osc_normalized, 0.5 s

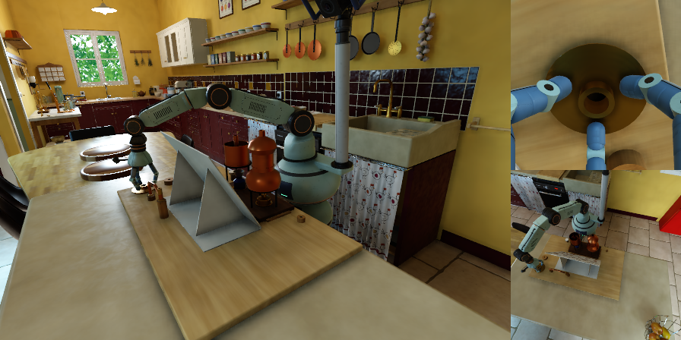R 649 -222 46, 5 -1 -100, -74 -67 -3, 48, tips 0 -32 146, 28 16 147, -28 16 146. Base. Camera 815 935 477, -50 -79 -34, -84 55 -4

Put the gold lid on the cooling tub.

[0.000, 0.000, 0.000, 0.000, 0.000, 0.000, 0.56, 0.000, 0.040, 0.000, -0.039, -0.025, 0.000, 0.036, -0.019, 0.000, 0.000, 0.000, 0.000]
